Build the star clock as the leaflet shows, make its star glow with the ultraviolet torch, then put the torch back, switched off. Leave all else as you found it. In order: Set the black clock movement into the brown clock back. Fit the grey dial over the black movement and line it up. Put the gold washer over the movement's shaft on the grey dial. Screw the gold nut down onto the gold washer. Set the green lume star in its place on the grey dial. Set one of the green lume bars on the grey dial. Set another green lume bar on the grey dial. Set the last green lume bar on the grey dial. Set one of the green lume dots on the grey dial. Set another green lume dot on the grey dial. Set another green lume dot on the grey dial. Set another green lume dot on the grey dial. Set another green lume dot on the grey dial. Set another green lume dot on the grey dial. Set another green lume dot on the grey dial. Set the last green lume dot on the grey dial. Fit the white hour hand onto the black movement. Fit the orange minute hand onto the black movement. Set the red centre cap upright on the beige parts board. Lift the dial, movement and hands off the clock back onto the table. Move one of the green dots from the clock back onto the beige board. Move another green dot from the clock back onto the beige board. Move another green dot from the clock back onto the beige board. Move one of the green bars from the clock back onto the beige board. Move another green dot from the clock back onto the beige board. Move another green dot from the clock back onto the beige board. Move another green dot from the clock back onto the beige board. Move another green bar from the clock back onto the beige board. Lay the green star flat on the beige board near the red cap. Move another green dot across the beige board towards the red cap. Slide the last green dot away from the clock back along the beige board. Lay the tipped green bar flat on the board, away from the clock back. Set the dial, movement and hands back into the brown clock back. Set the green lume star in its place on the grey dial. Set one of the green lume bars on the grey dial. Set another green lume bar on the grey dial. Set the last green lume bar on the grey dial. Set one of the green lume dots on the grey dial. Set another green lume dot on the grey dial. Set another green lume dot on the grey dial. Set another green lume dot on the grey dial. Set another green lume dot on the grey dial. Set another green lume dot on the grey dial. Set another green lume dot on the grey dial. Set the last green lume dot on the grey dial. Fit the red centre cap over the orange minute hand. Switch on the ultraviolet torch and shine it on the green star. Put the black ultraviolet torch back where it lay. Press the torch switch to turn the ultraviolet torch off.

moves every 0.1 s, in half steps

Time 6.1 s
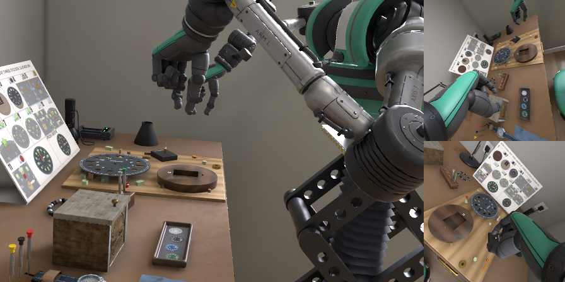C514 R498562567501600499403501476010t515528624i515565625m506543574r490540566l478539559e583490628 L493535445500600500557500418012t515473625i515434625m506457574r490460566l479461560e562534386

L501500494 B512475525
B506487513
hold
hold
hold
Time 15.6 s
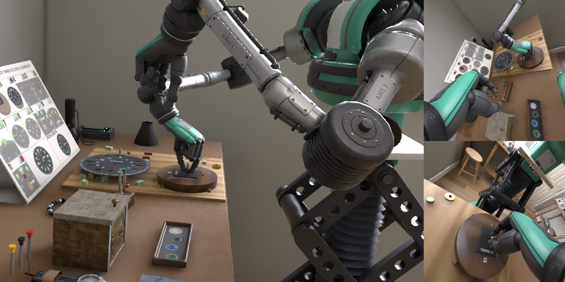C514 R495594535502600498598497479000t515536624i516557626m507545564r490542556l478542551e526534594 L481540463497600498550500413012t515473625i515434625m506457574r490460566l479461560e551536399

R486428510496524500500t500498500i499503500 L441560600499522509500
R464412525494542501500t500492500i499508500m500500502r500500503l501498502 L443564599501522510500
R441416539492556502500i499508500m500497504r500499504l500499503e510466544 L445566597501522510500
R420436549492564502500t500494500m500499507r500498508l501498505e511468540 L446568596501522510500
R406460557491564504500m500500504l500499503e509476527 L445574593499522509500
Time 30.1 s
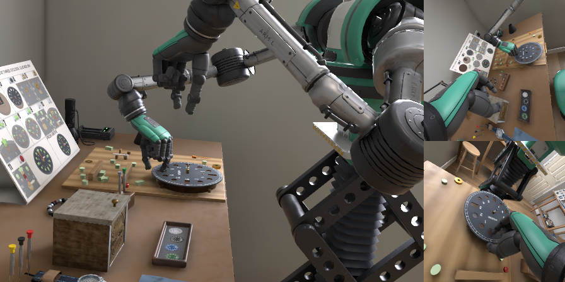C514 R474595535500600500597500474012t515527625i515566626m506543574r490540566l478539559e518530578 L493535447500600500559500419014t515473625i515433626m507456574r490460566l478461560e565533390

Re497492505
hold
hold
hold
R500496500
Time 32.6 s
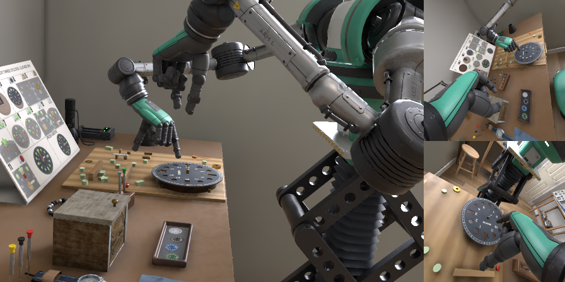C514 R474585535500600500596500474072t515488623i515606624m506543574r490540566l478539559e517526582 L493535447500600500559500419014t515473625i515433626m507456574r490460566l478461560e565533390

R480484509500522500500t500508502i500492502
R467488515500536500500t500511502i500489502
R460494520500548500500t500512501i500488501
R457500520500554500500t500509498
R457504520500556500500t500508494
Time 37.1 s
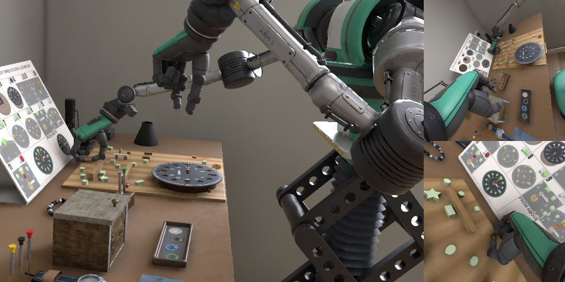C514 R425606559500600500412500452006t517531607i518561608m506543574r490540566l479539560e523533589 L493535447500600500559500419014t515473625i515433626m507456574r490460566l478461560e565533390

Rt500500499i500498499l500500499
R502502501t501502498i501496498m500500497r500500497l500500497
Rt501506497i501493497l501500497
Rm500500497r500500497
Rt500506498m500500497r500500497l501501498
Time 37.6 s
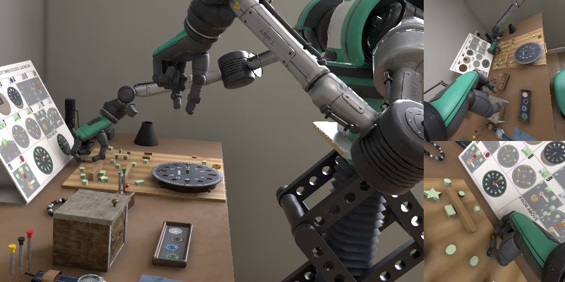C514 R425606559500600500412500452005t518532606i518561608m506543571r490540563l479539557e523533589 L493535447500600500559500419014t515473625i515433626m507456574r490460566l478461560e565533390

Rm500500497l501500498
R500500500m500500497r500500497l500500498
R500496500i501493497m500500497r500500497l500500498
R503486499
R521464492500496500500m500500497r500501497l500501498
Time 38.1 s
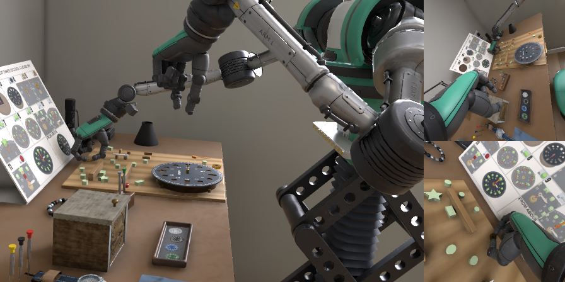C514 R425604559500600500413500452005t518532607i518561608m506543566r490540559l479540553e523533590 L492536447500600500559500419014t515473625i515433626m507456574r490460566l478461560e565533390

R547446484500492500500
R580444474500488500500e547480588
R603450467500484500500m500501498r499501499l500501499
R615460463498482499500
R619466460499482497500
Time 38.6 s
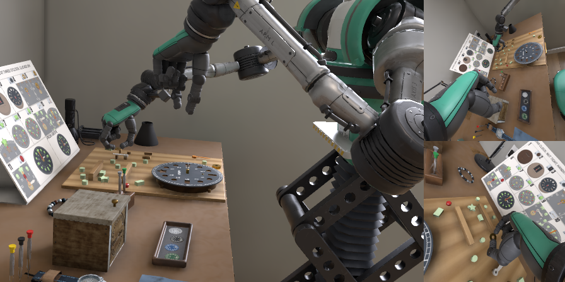C514 R448592551499600500419499441006t518532607i518560608m506544563r490542557l478541552e535529610 L493535447500600500559500419014t515473625i515433626m507456574r490460566l478461560e565533390

R619472460499482497500r500501499l500501499
R620478459499480497500
R620484459499480497500
R620490459499480497500e540480534
R620500459499482497500
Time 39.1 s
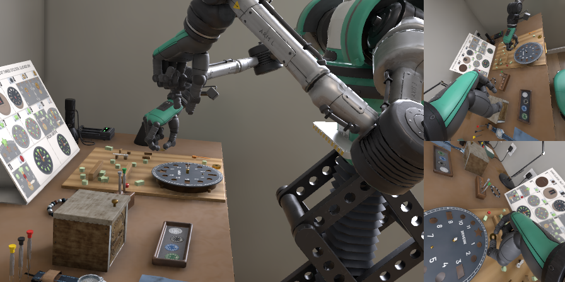C514 R479587541499600500430500428006t518532607i518560608m506544563r490542556l478542551e548525622 L493535447500600500559500419014t515473625i515433626m507456574r490460566l478461560e565533390

R613508462499482497500
R586522471498484499500
R552528480498490499500
R524522491501494498500
hold
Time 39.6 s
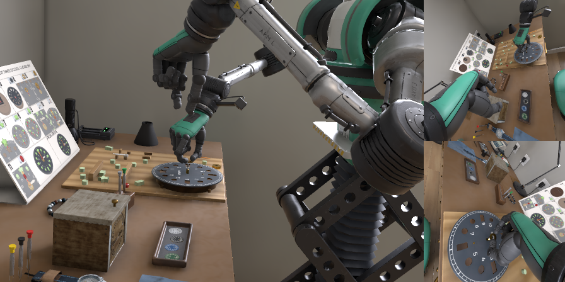C514 R495592535500600500438500422006t518532607i518560608m506544563r490542556l478542551e553525624 L493535447500600500559500419014t515473625i515433626m507456574r490460566l478461560e565533390

hold
R500498500498500499500
hold
hold
R498500499499500502500
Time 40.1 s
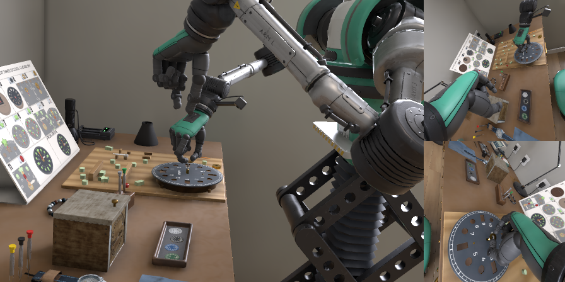C514 R495592535500600500438500422006t518532607i518560608m506544563r490542556l478542551e553525624 L493535447500600500559500419014t515473625i515433626m507456574r490460566l478461560e565533390

R496500500500500504500
R497502501
R500504500
R500510500
R500514500
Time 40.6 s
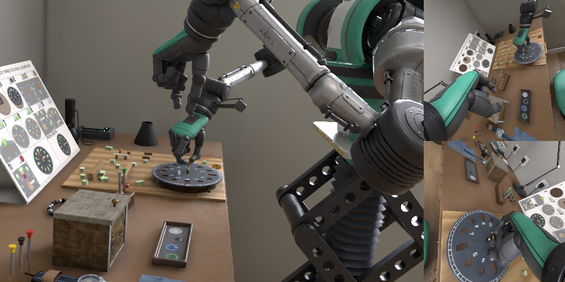C514 R495593535498600499438499422006t518532607i518560608m506544563r490542556l478542551e554525624 L493535447500600500559500419014t515473625i515433626m507456574r490460566l478461560e565533390

R500516500
R500516500
R500512500
R500508500
hold
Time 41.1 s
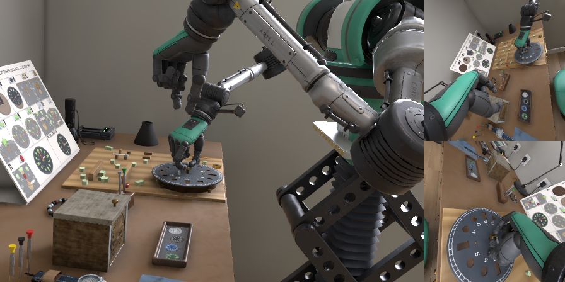C514 R495596535498600499438499422006t518532607i518560608m506544563r490542556l478542551e554527624 L493535447500600500559500419014t515473625i515433626m507456574r490460566l478461560e565533390

hold
hold
R501500498506500499500
R501502498508500498500
R501502498
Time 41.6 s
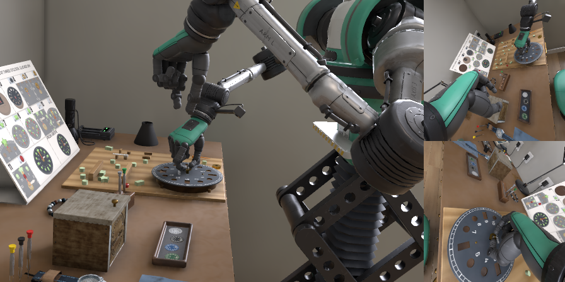C514 R495597535499600503438502422006t518532607i518560608m506544563r490542556l478542551e553527623 L493535447500600500559500419014t515473625i515433626m507456574r490460566l478461560e565533390

R500504500503500499500
R500504500
R500506500
R500508500
R500512500
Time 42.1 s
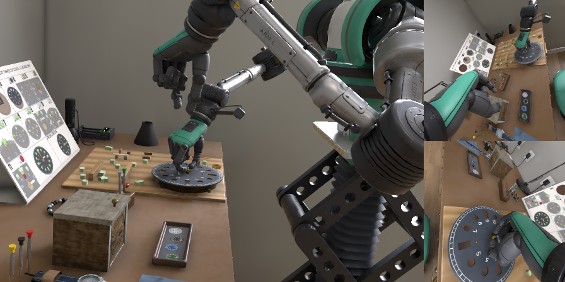C514 R495598535499600504438502422006t518532607i518560608m506544563r490542556l478542551e552528622 L493535447500600500559500419014t515473625i515433626m507456574r490460566l478461560e565533390

R501512498
R501510498
hold
hold
R500504500
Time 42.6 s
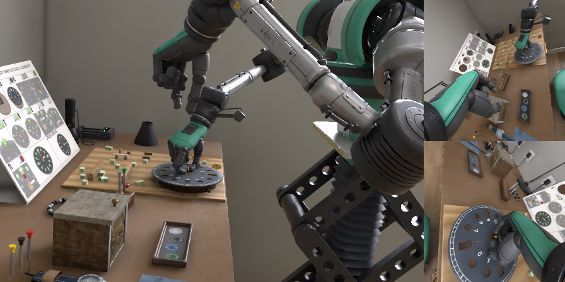C514 R495600535499600503438502422006t518532607i518560608m506544563r490542556l478542551e552529622 L493535447500600500559500419014t515473625i515433626m507456574r490460566l478461560e565533390

hold
R500502500t500505497i501495498
R500500500t500502499i500498499
R500498500t500499500i500501500
R500496500t500498500
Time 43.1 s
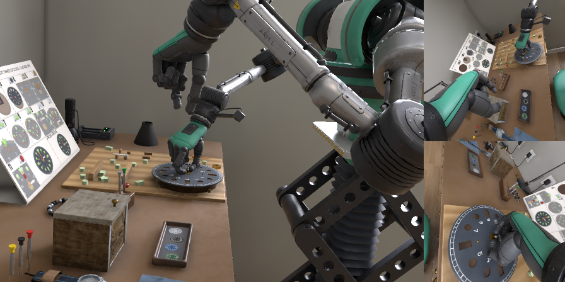C514 R495599535499600503438502422006t518531607i518561608m506544563r490542556l478542551e552529622 L493536447500600500559500419014t515473625i515433626m507456574r490460566l478461560e565533390

R502490501500498500500t500497500i500502500
R509464512500486500500t500495501i499506500m500499503r500499502l500499502
R518442528500468500500t499492501i498510500m500499506r500499504l500499503
R531450552500450500500t499494500i499508500r500497505l501498506e525430536
R543472571498438499500t499497499m500500506r500499506l500499503
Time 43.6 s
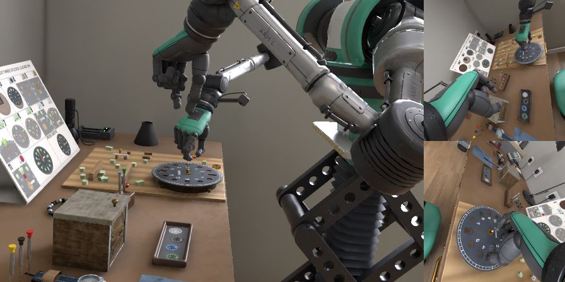C514 R499590543498600503460502408019t517523607i517570608m506543568r490540560l478540555e555520627 L493535447500600500559500419014t515473625i515433626m507456574r490460566l478461560e565533390

R549494584498430499500m500500506l501498503
R551512588498426496500r500501503l501499503
R551528588498422496500r500500502l501499503
R552544586498418496500r500500502
R546552573498424496500r500500502l500500501
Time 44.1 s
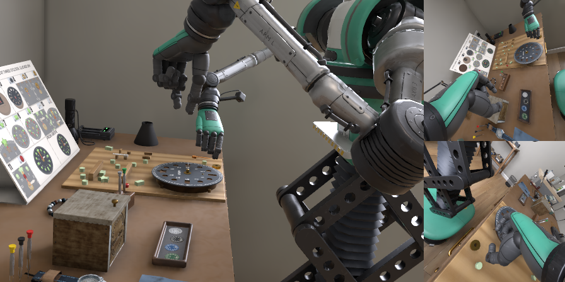C514 R513596565498600500527501404019t516523607i517571608m506543574r490540565l479539559e563512632 L493535447500600500559500419014t515473625i515433626m507456574r490460566l478461560e565533390

R532552548499442497500l500500501
R518540525499462497500
hold
R502504504501494498500
hold
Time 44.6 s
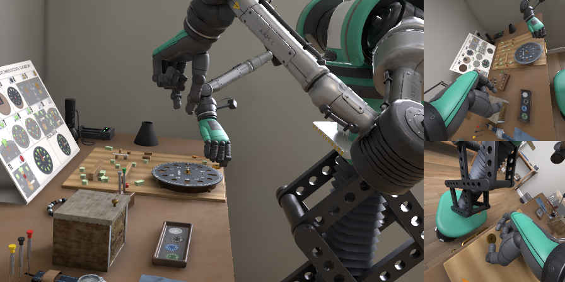C514 R516602570500600499549499413019t516523607i517571608m506543574r490540566l479539560e561516630 L493535447500600500559500419014t515473625i515433626m507456574r490460566l478461560e565533390

R500500500
R500504500
R499514502
R501520503
R501516503
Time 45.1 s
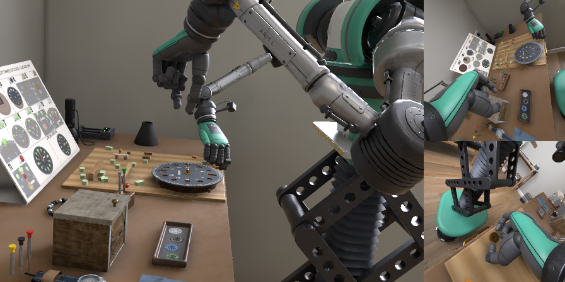C514 R516605570500600500549499413019t516523607i517571608m506543574r490540566l479539560e560517630 L493535447500600500559500419014t515473625i515433626m507456574r490460566l478461560e565533390

R500510500
hold
hold
hold
R500502500t501505500i500496501
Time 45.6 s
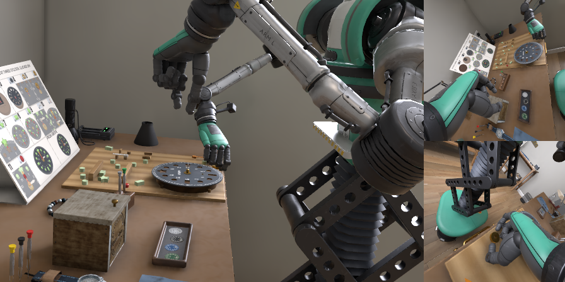C514 R516606570500600500549500413019t517523606i517571607m506543574r490540566l479539560e560517630 L493535447500600500559500419014t515473625i515433626m507456574r490460566l478461560e565533390

hold
Ri501495501
R499502502i500495500
Rt500502500i501495500
Ri500495500
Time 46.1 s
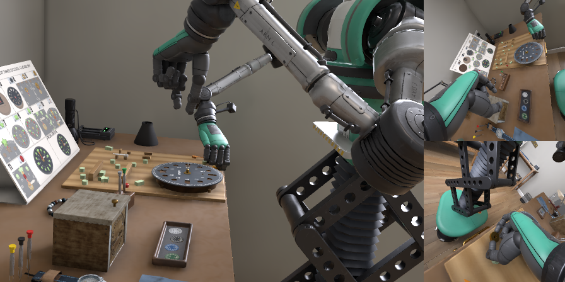C514 R516606570500600499549499413011t518528606i518565608m506543574r490540566l479539560e560517630 L493535447500600500559500419014t515473625i515433626m507456574r490460566l478461560e565533390

Rt499498500i500499500
Rt500501499i501497499m500500499r500500499l500500499
Rt500506497i501494497m500500497r500500497l501500497
Rt501509497i501492497
R500494500t501507497m500500497r500500497l501501497
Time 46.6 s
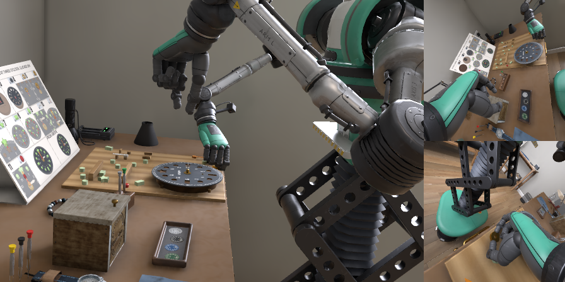C514 R516606570500600500549500413010t517529606i518564607m507543571r490540563l479539557e560517630 L493535447500600500559500419014t515473625i515433626m507456574r490460566l478461560e565533390

R498484499500496500500t501509497i501491497m500500497r500500497l501500497
R495460490500478500500m500500497l500500498
R487436475500454500500i502490496m500500497r500500497l500500498
R473424448502422501500t501509496m500500497r500500497l500500498e423520462
R459428425502396501500e383532430
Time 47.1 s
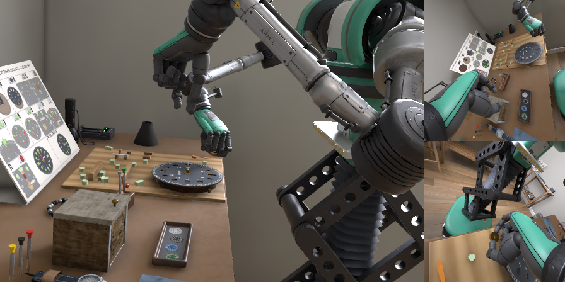C514 R512592563499600499580500439009t518529607i518563608m507543566r490540559l479539553e553519627 L493535447500600500559500419014t515473625i515433626m507456574r490460566l478461560e565533390

R446444408502382501500m500500497r500501497l500501498e361534398
R443462399503378499500e361526372
R443484394503378499500e366494356
R447504399502382501500m500501499r499501499l500501499e380458351
R461522429502404501500e418454381
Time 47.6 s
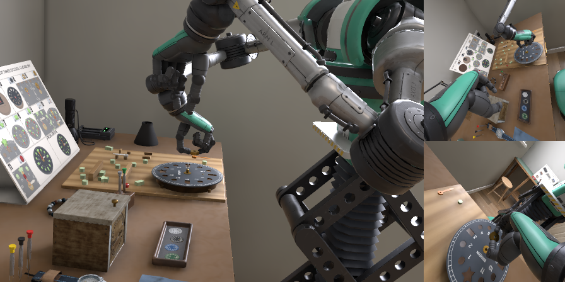C514 R498588538501600499592500540010t518529607i518563608m507544564r490541557l478541551e520520595 L492536447500600500559500419014t515473625i515433626m507456574r490460566l478461560e565533390

R479530461502432501500e457466422
R492524486502464501500m500501499r500502499l500501500e482486461
Re494492487
hold
hold
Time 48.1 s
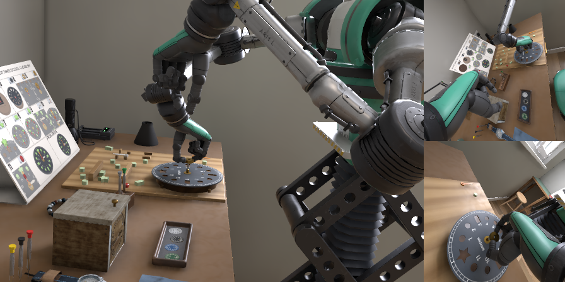C514 R496592535500600500580499559010t518529607i518563608m507545563r490543556l478542551e514515584 L493535447500600500559500419014t515473625i515433626m507456574r490460566l478461560e565533390

R500500500499500502500
hold
R499502502
R499506502
R500510500
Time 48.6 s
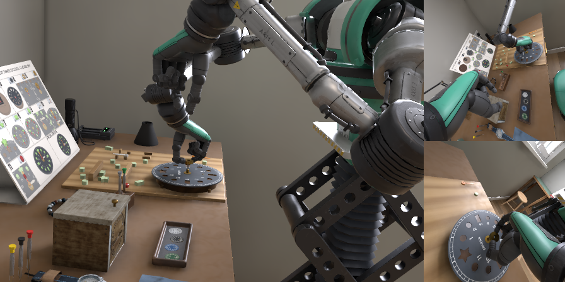C514 R496593535500600500580500559010t518529607i518563608m507545562r490543556l478542551e514516584 L493535447500600500559500419014t515473625i515433626m507456574r490460566l478461560e565533390

R501512498
R500516500
R500516500
R500512500
R500506500
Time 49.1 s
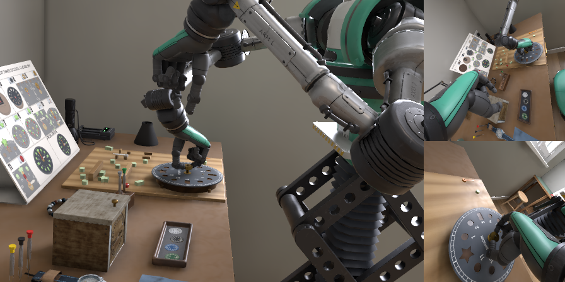C514 R496596535500600500580500559010t518529607i518563608m507545562r490543556l478542551e514517583 L493535447500600500559500419014t515473625i515433626m507456574r490460566l478461560e565533390

hold
hold
R501500498
hold
R500500500
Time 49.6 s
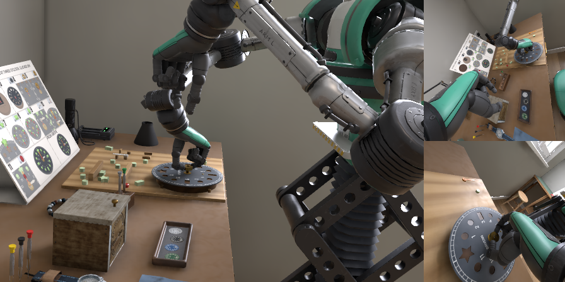C514 R496597535500600500580500559010t518529607i518563608m507545562r490543556l478542551e514518583 L493535447500600500559500419014t515473625i515433626m507456574r490460566l478461560e565533390

hold
R501500503497500501500
hold
R500502500
R500504500
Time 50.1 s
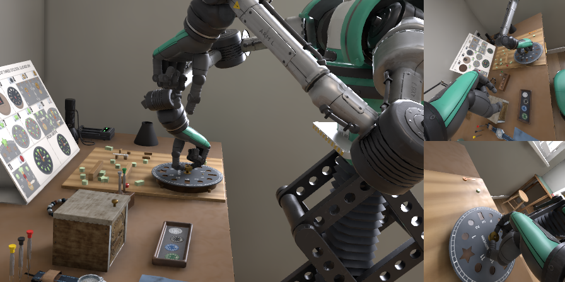C514 R496597535500600499580501559010t518529607i518564608m507545562r490543556l478542551e515518583 L493535447500600500559500419014t515473625i515433626m507456574r490460566l478461560e565533390

R500504500
R500504500
R501504498
R500504500
R500504500
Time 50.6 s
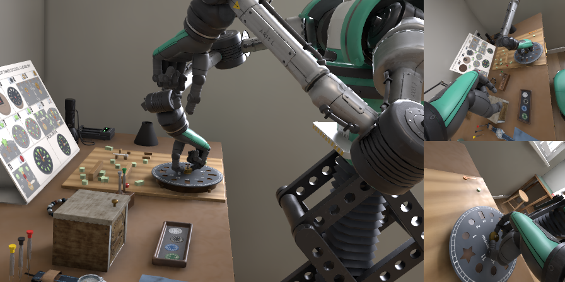C514 R496598535500600499580501559010t518529607i518564608m507545562r490543556l478542551e515518583 L493535447500600500559500419014t515473625i515433626m507456574r490460566l478461560e565533390

R500504500
hold
hold
R500502500
R500500500500504500500
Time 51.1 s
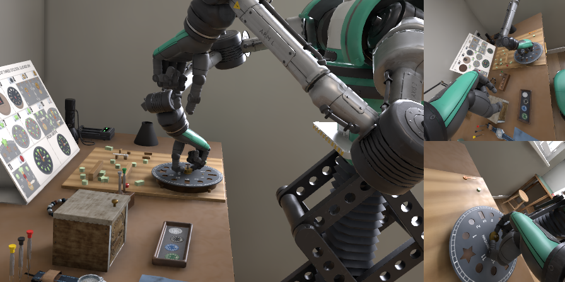C514 R496598535500600499581501559010t518529607i518564608m507545562r490543556l478542551e515519583 L493535447500600500559500419014t515473625i515433626m507456574r490460566l478461560e565533390

R500500500501524498500
R500500500501548498500
R498500499501578498500e514510527
R498500499500602500500
R498500499500614500500e531510564
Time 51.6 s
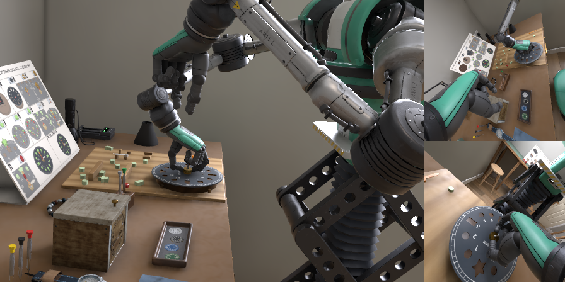C514 R495598535500600500600500501010t518529606i518564608m507545562r490543556l478542551e517521588 L492535447500600500559500419014t515473625i515433626m507456574r490460566l478461560e565533390

R499500502498618499500
R499500502498618499500e548502582
R499500502498616499500
R499500502497616501500
R501500503497616501500e568488577
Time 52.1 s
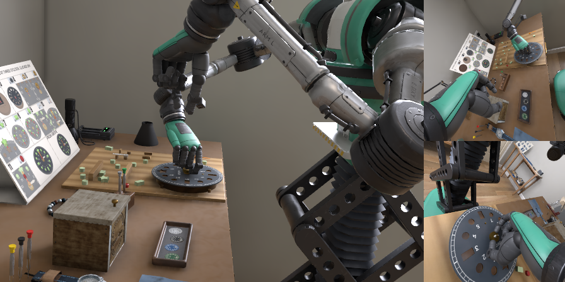C514 R495598535500600500550500413010t518529606i518564608m507545562r490543556l478542551e530522609 L493535447500600500559500419014t515473625i515433626m507456574r490460566l478461560e565533390

R501500503500610500500
R502500501500604500500
R502502501499594502500
R502500501497584501500
R503500499497578501500t502509496e543516522
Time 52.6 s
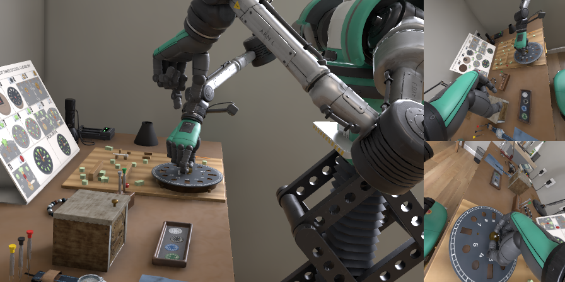C514 R495598535501600500466500406010t518529606i518564608m507545562r490543556l478542551e543517621 L493535447500600500559500419014t515473625i515433626m507456574r490460566l478461560e565533390

R504502498499580502500e553546514
R503502499500584500500e555564503
R503500499500588500500
R501500498502596501500
R501500498502606501500
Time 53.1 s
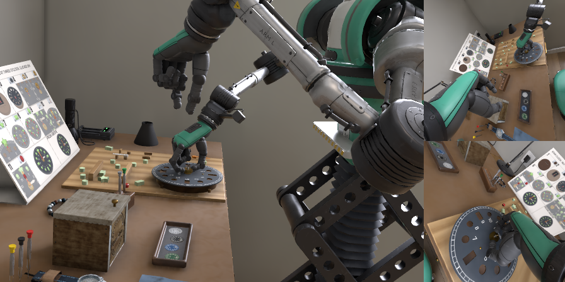C514 R495599536501600500409501458010t518529607i518564608m507545562r490543556l478542551e554530622 L493535447500600500559500419014t515473625i515433626m507456574r490460566l478461560e565533390

R501500498501614503500
R501500498501616503500e483586424
R499500497502618501500
R499500497501616498500
R501500498501596498500
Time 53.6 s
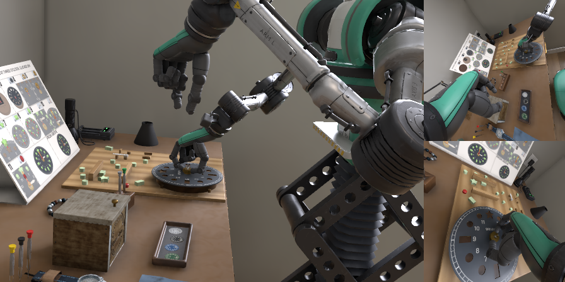C514 R496598536500600499417501556010t518529607i518563608m507545562r490543556l478542551e551551603 L493535447500600500559500419014t515473625i515433626m507456574r490460566l478461560e565533390

R499500497503572499500e484538427
R499500497503540499500
R499500497503516499500
hold
hold
